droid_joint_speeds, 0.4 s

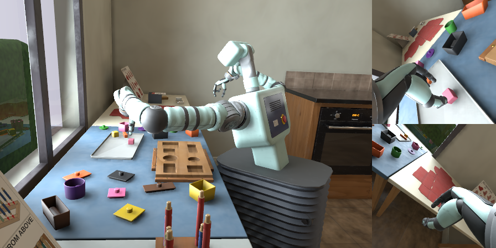R joints 22 96 26 115 130 -90 32, 481 -344 971, 0 1 -100, 86 50 0, 18, tips 13 18 104, 12 61 105, 6 36 62. L joints 54 91 -27 102 130 -72 -7, 550 329 864, 0 0 -100, -62 79 0, 26, tips 13 -13 105, 13 -66 106, 5 -37 63. Torso joints 104. Base. Camera -376 1189 1247, 56 -78 -26, -80 -59 5

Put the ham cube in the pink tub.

[0.00, 0.00, 0.00, 0.00, 0.00, 0.00, -0.01, 0.78, 0.000, 0.000, 0.000, 0.000, 0.000, 0.000, 0.000, 0.000, 0.000, 0.00, -0.01, 0.00, 0.00, -0.01, 0.00, 0.00, 0.68, 0.000, 0.000, 0.000, 0.000, 0.003, 0.000, 0.000, 0.000, 0.000, 0.000, 0.000, 0.000, 0.000]
